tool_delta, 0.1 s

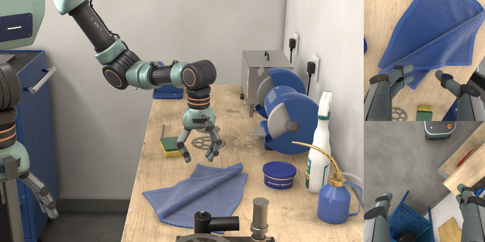R -285 467 717, 0 100 0, 72 0 69, 126, tips 0 -75 146, 12 74 147, -12 74 147. L 45 611 1275, 1 100 0, -96 1 -27, 44, tips 0 31 145, 12 -30 146, -12 -30 147. Camera 710, 0 37 93, 100 0 0

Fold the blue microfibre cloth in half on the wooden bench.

R500500500500500500500 L509527504500502518500t500500500i500500500m500500500
